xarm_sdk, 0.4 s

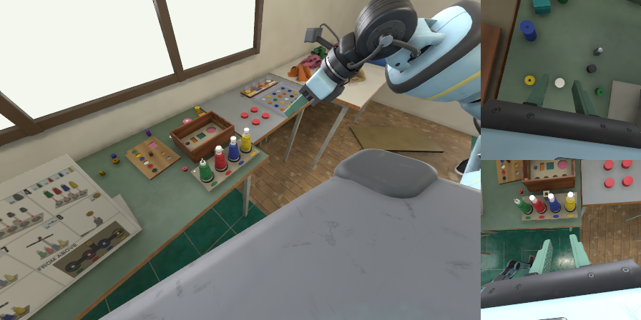R 414 -353 1122, 45 20 -87, 42 -91 1, 32. L 453 740 868, 49 12 -86, 25 -97 1, 42. Base. Head -30 50. Camera 153 -39 1363, 56 -32 -77, -50 -87 0
right.set_servo_cartesian([413.8, -352.8, 1122.4, 179.4, -29.5, 25.0])
right.set_gripper_position(246)
left.set_servo_cartesian([452.5, 740.4, 867.9, 179.3, -30.5, 15.1])
left.set_gripper_position(324)
base.move(0.0, 0.0, 0.0)
head.move(-30.1, 50.0)

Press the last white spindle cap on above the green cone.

right.set_servo_cartesian([413.6, -353.0, 1122.4, 179.4, -29.4, 25.0])
left.set_servo_cartesian([456.3, 738.2, 837.8, 179.2, -30.5, 15.7])
base.move(0.1, -0.2, 0.0)
